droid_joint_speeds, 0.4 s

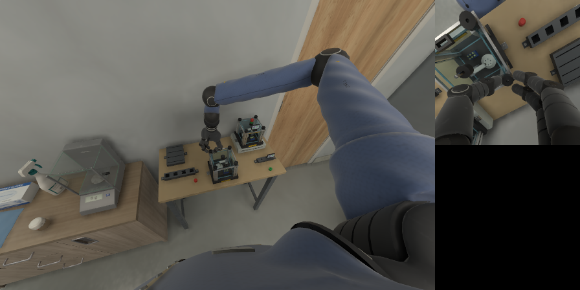R joints 93 35 -109 110 -69 -6 108, 704 -126 168, 4 5 -100, 56 82 7, 20, tips 0 -23 175, 15 20 177, -15 20 177. Torso joints 894. Base. Head -14 48. Camera 134 -25 858, 64 -16 -75, -25 -97 0

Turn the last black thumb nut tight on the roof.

[0.16, -0.05, -0.18, -0.03, 0.12, 0.21, -1.74, 0.84, 0.000, -0.002, 0.003, 0.000, 0.007, 0.003, 0.000, 0.004, 0.003, -0.022, 0.000, 0.000, 0.000, 0.00, 0.00]
